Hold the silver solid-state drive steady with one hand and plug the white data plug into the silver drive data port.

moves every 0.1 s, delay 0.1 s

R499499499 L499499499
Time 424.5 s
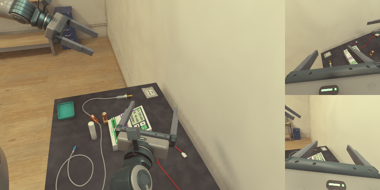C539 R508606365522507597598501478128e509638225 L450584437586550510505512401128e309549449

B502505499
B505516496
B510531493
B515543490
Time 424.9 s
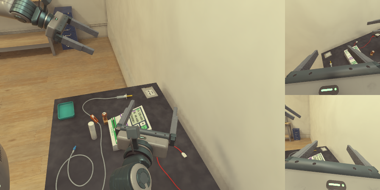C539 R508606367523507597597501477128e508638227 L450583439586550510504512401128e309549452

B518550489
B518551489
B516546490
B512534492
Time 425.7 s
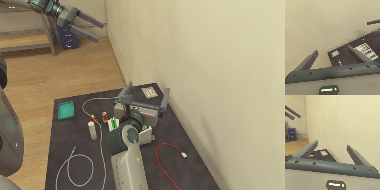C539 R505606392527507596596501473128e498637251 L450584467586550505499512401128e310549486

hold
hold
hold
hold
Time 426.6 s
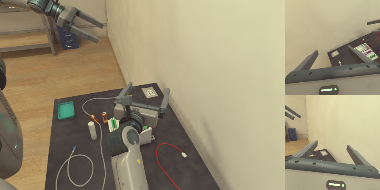C539 R505606392527507596596501473128e499638251 L450584467586550505499512401128e310549486

R501496500501500500500
R503492502503500500500
R507487506506501500500e502502507
R510482509509501499500e503503510
R513476511511501499500e504504513
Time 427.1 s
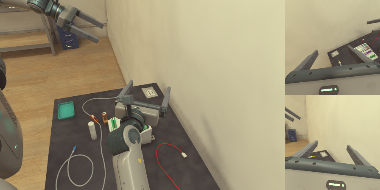C539 R506604393527504596596502473128e499638252 L450584467586550505499512401128e310549486

R514471513513500498500e504505516
R515467515515500498500e504506520
R514464516516499497500e504507523
R513462518517498496500e505508526
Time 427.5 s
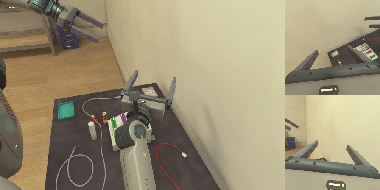C539 R512593398527488595596505473128e501640259 L450584467586550505499512401128e310549486

R511461519518497495500e505508529
R508462521518495494500e505507532
R503464522517494493500e505507534
R498468525515492492500e505507537
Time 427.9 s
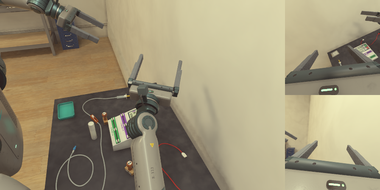C539 R515582405523469592597505477128e502641267 L450584467586550505499512401128e310549486

R492474528513490491500e504507539
R487481532510488490500e503506542
R482490536506486489500
R478500540502486488500e502503544
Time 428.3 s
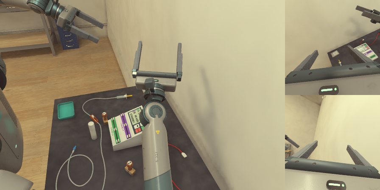C539 R513572415509453588599498489128e504643280 L450584467586550506500512401128e310549486

R475510544498485488500e501501544
R473522548493485488500e500500545
R474532551488485489500e500497545
R475543552483486489500e499495544
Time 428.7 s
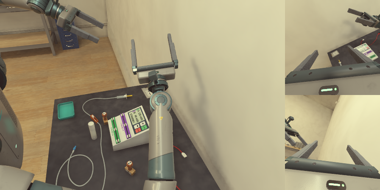C539 R505575430486453587598484507128e504643295 L450584467586550506500512401128e310549486

R478552552479487490500e498493544
R481561551476489491500e497492543
R485567548473491492500e497490542
R489571543471494493500e496490540
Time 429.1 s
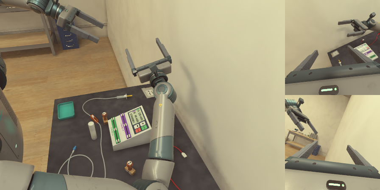C539 R497592448467476591593475528128e503642311 L450584467586550506500512401128e310549486

R494573537469497494500e495489538
R499573531469499495500e494489537
R503572525469501495500e493489535
R506569518469502496500e493489534
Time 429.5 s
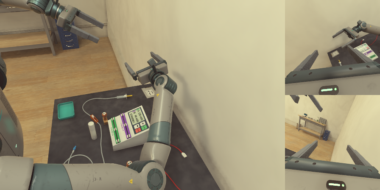C539 R494617463460511591589480541128e500640324 L450584467586550506500512401128e310549486

R508563512470504496500e493488531
R509557507472506497500e493489528
R510550503475507497500e492491526
R511543499478507497500e493491523
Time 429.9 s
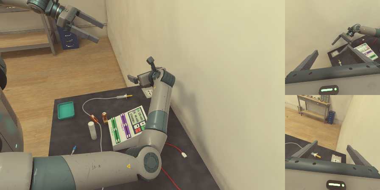C539 R496640469464544583590491544128e497636335 L450584467586550505499512401128e310549486

R510536497480506497500e493492520
R509529495483506497500e494492518
R507523495486505498500e495493514
R505516495490504498500e496495511
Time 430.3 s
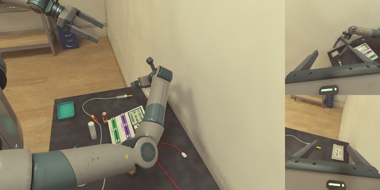C539 R500654469472564572593498538128e495634341 L450584467586550505499512401128e310549486

R503510496
R502504497497501499500
hold
hold
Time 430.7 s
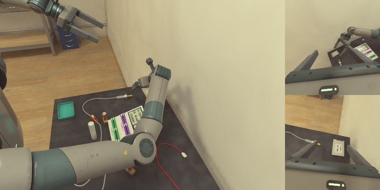C539 R502659468475570567594500535128e494633344 L450584467586550505499512401128e310549486

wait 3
R499498499
R498497498
hold
hold
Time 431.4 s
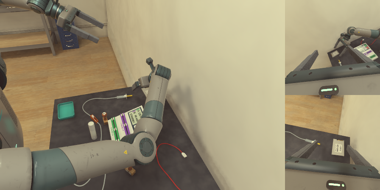C539 R501659468476571566594500535128e494633344 L450584467586550505499512401128e310549486

hold
R501501500500500500466
R503504501
R507509504
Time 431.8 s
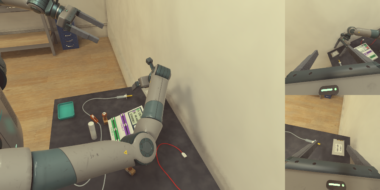C539 R502659468476571566594500535111e494633344 L450584467586550505499512401128e310549486

R510513506
R513518508
R515522509
R515523509
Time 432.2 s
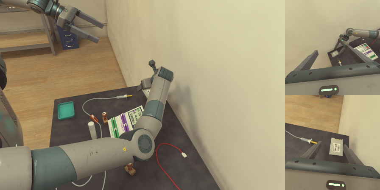C539 R505664470475571566594500535094e493632347 L450584467586550505499512401128e310549486

R512521508
R509518505
R506515503
R503512501
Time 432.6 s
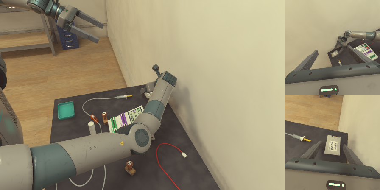C539 R509672473475571566594500535094e490631351 L450584467586550505499512401128e310549486

R501509499
R499506499
R499504498
hold
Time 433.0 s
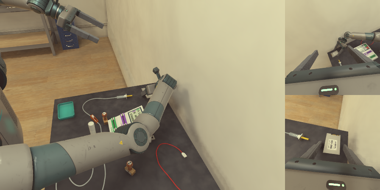C539 R510676474475571566594500535094e489631353 L450584467586550505499512401128e310549486

hold
R499499499500501500460
R499498499500501500460
R499498499500500500460
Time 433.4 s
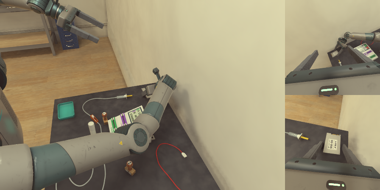C539 R510676474476571566594500534072e489632352 L450584467586550505499512401128e310549486

R500498498501500500490
R500498498501500500490
R500499498500500500490
R499498499500500500500
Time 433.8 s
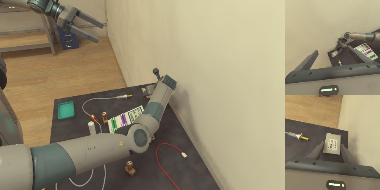C539 R510676474476571566594500534069e489632352 L450584467586550505499512401128e310549486

R499498499
hold
hold
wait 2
R499496496
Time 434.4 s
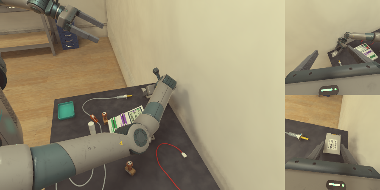C539 R510676474476571566594500534069e489632352 L450584467586550505499512401128e310549486

R499493493
R499486488
R499481483
R500476476
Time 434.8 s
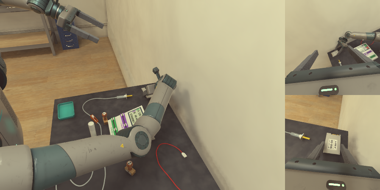C539 R510674472476571566594500534069e490632350 L450584467586550505499512401128e310549486

R501475469
R505478459e515510465
R508484450
R512490441
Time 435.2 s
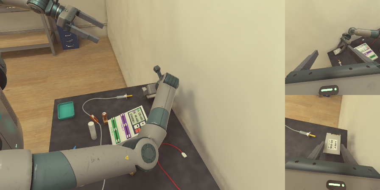C539 R511666461477571566594499534069e496635340 L450584467586550505499512401128e310549486

R515494435
R517496431500499501500
R517498430500498501500
R518498429e508509443
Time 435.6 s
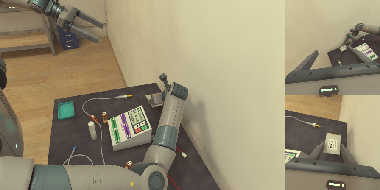C539 R517664439476571567594499534069e502640321 L450584467586550505499512401128e310549486

R518498429e505508444
R518498429
R518498430
R518498430
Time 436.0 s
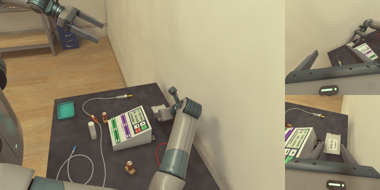C539 R525664412476571566594500535069e504643295 L450584467586550505499512401128e310550486

R518498429
R518497429500499500500
R517498429
R518497430
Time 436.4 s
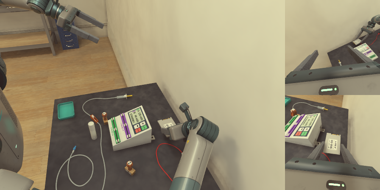C539 R532663388475571566594499535069e504642275 L450584467586550505499512401128e310550486

R518498431500499501500
R518498432e491493458
R517500434
R515502440500499500500
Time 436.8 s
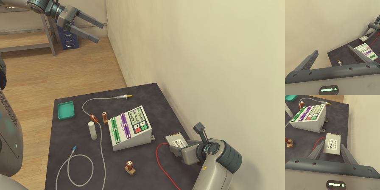C539 R538663367474571566593500536069e502639262 L450584467586550505499512401128e310550486

R515505446
R514507454
R513510460
R511510467
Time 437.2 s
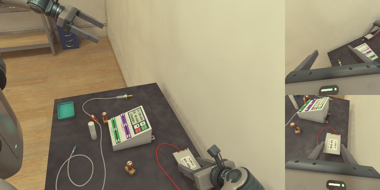C539 R543665349474570566593500537069e499637251 L450584466586550505499512401128e310550486

R510509471
R507507479
R504505485
R501502492
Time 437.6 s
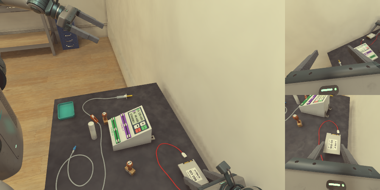C539 R547668340474570566593500537069e497636246 L450584466586550505499512401128e310550486

hold
hold
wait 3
R499499501
hold
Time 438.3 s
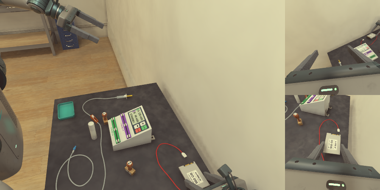C539 R547669338474571566593500537069e497636245 L450584466586550505499512401128e310549486

hold
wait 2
L499498500
L500496501500500498500
L503493504499500496500
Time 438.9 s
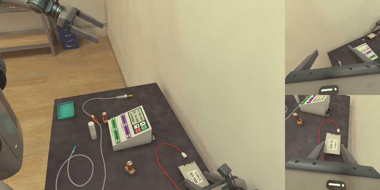C539 R547669339474571566593500537069e497636245 L451584467587550505499512401128e310550486

L505490507498499494500e500510504
L507487510497499492500e500511504
L509483512497499490500e500515506
L510480514496499488500e500521508
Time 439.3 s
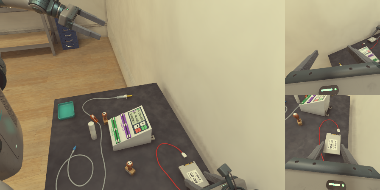C539 R547669339474571566593500537069e497636245 L453581469590544505501509400128e310553487

L511477516496499486500e501526509
L512476519495499484500e502530510
L512474520495499483500e503534511
L512472521494500481500e505537511
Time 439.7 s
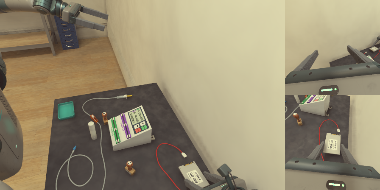C539 R547669339474571566593500537069e497636245 L457573475596528504503504400128e309560489

L511473522494500480500e505543512
L510473522494501480500e507546512
L509475521494502480500e512549512
L509478519494503480500e515552511
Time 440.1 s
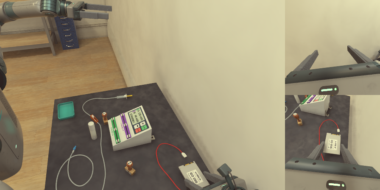C539 R547669339474571566593500537069e497636245 L461564483600506502502496400128e311573493

L509482517495504479500e519555510
L510486513495506480500e524556509
L511491509496507481500e527558508
L513496503497509483500e531557506
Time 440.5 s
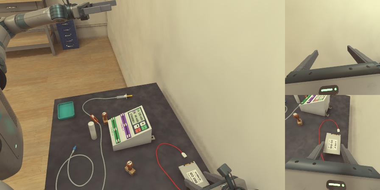C539 R547669339474571566593500537069e497636245 L465558489598482497495490401128e316590496

L516503496498510484500e536558504
L520508489499512486500e541557501
L523515482499513488500e545555499
L529523473501515491500e551553497
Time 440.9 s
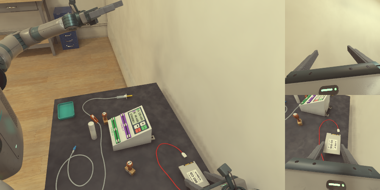C539 R547669339474571566593500537069e497636245 L471559489593465486482490402128e327609498

L535531463502517493500e557553494
L537534456504518496500e558546491
L539539448505518499500e559542488
R499499499 L541544441507519502500e561536486
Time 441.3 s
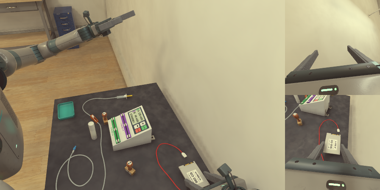C539 R547669339474571566593500537069e497636245 L483569476584458467461495408128e344626497

L543548434509519504500e563531484
L544552428510520507500e565526481
L544555423511519509500e564522479
L543558420513519511500e565518476
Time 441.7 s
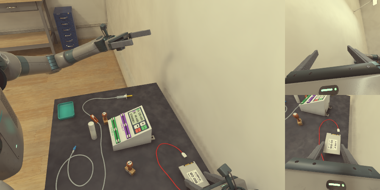C539 R547669339474571566593500537069e497636245 L499586454576466444441501419128e366639492

L541559418514518513500e565513474
L538561419516517515500e564509472
L535561420517515516500e562505471
L531561424519514516500e560502469
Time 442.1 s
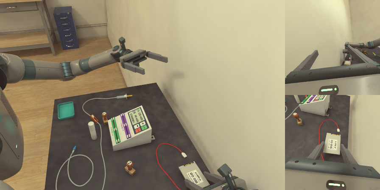C539 R547669339474571566593500537069e497636245 L516610423563491423423502436128e394645480

L528559428519512516500e557498468
L524557433520510516500e554495467
L521555438520508516500e551493467
L518552445521507515500e548491467
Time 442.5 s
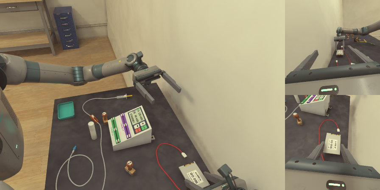C539 R547669339474571566593500537069e497636245 L525628401552517416415500447128e408645472

L516548452521505514500e545490467
L514543459521503513500e541489467
L511538464520502512500e537489468
L510533470519501510500e533488470
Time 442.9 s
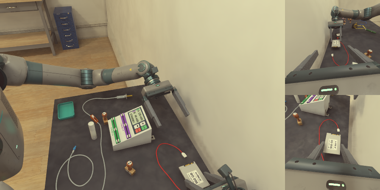C539 R547669339474571566593500537069e497636245 L531646384542545421412497452128e424643461

L508529475518500509500e529488471
L508524480517499507500e526488473
L506520484515498506500e523489476
L505516488513498505500e519491479
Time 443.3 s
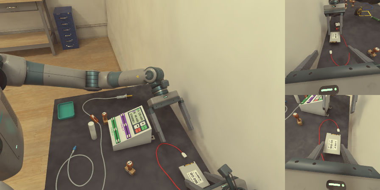C539 R547669339474571566593500537069e497636245 L535656376535564432412497452128e434639451

L504513491511498504500e516492482
L503510493509498503500e514493484
L502506494507499502500e511494487
L501503497505499501500e508495490
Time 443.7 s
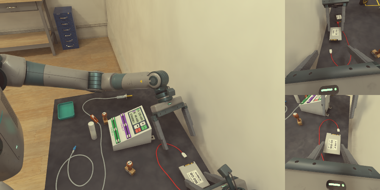C539 R547669339474571566593500537069e497636245 L537661372533574442414499450128e440636445

L500501498503499501500
L499500500
hold
hold
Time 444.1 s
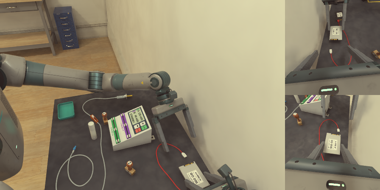C539 R547669339474571566593500537069e497636245 L537662372533577445414500449128e442635443

hold
hold
L498498501
hold
L498498501
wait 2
L500501500500500500460
L502505499500500500460
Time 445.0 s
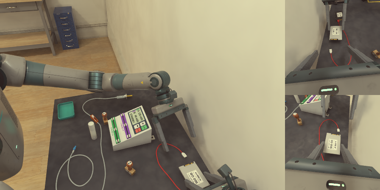C539 R547669339474571566593500537069e497636245 L537661372533577445414500449128e442635443

L505511496500501500460
L508517495500501500460
L510521494500501499461
L510523494500500499500
